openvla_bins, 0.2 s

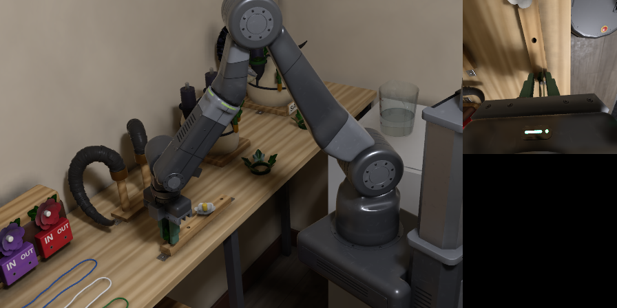R -146 191 1478, -1 83 56, 77 36 -53, 23. Base. Camera 1796, -8 -86 -50

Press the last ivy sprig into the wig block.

128 128 127 128 128 128 46 128 128 128
